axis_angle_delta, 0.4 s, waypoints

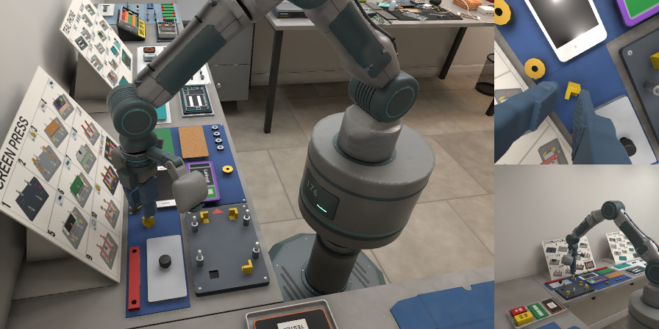R 635 -30 53, -1 1 -100, -47 88 1, 22. Base. Camera 754 540 657, -41 -65 -64, -87 49 6

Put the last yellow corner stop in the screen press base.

position: -0.4 0.4 -2.9; rotation: -0.51 -0.59 0.63 0.8
base: 0.0 0.0 0.0
